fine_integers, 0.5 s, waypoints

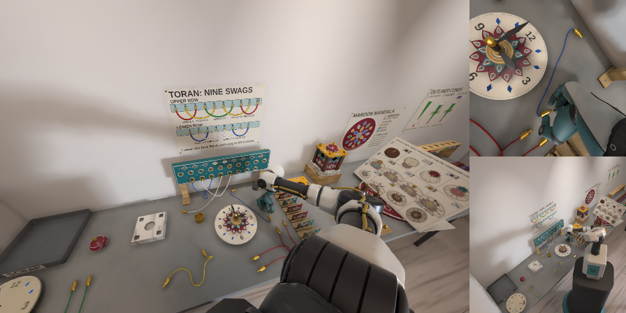R 272 -514 43, -58 20 -79, 79 -11 -61, 11, tips 17 29 106, 17 66 108, 6 43 74, -10 40 66, -21 39 60. Base. Head -45 35. Camera 55 -69 717, 58 -58 -58, -71 -71 0
27155,-51353,4294,-19520,-16236,4459,1125,1731,2859,10615,1733,6630,10784,618,4338,7392,-1008,4019,6609,-2109,3892,5966,0,0,0,-7843,6101

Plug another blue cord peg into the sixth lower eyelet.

27153,-50222,4094,-24555,-10232,5143,1139,1730,2852,10616,1709,6619,10781,656,4288,7344,-1013,4027,6602,-2081,3881,5972,-5,-36,0,-7840,6102
